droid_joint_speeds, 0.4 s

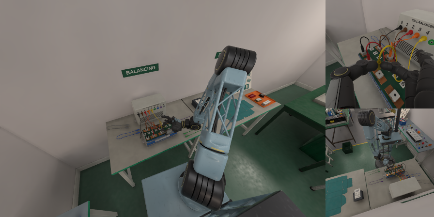R joints 42 44 11 138 87 56 -89, 530 3 191, 45 78 -43, 85 -52 -4, 4, tips 0 -16 159, 30 99 174, 0 11 161, -30 105 172. Torso joints 601. Camera 17 176 955, 67 -23 -71, -33 -94 0

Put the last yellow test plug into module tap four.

[0.00, 0.06, 0.00, -0.02, 0.02, 0.00, -0.05, 1.00, 0.000, -0.020, 0.012, 0.000, -0.018, 0.007, 0.000, 0.030, 0.025, 0.000, -0.016, 0.007, 0.000]
